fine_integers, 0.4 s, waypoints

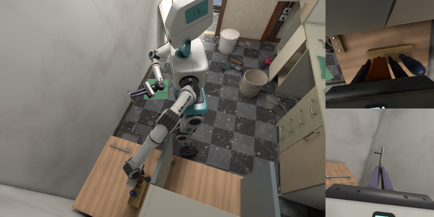R 454 59 201, 87 45 18, 42 -89 18, 11. L 380 644 110, 0 0 -100, 35 94 0, 66. Base. Camera 188 861 1187, 3 -56 -83, -100 3 -6
45371,5864,20099,-17774,-6113,-22320,1115,38018,64358,10984,-5655,-30903,16,6589,0,0,0

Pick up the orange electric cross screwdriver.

45363,5865,20136,-17757,-6106,-22332,14,38008,64359,10997,-5628,-30981,93,3194,-18,6,-5
